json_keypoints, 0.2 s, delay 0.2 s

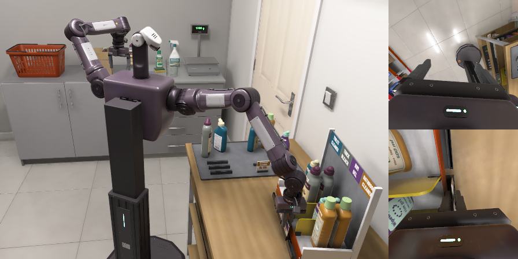R -128 -744 65, 1 0 -100, -34 94 -1, 13. L 414 356 414, 0 0 -100, 0 -100 0, 110. Base. Camera -1162 -723 959, 83 31 -45, 37 -93 3
{"right": {"points": [-128.8, -743.4, 184.9, -122.2, -759.2, 65.0, -133.4, -728.5, 64.8]}, "left": {"points": [414.2, 356.4, 533.7, 414.0, 291.3, 413.7, 414.0, 421.3, 413.7]}, "base": [0.0, 0.0, 0.000]}

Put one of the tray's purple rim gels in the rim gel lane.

{"right": {"points": [-129.4, -742.9, 196.2, -122.8, -758.7, 76.3, -133.9, -728.0, 76.1]}, "left": {"points": [414.4, 357.0, 533.5, 414.3, 291.9, 413.5, 414.3, 421.9, 413.5]}, "base": [-0.1, 0.0, 0.000]}
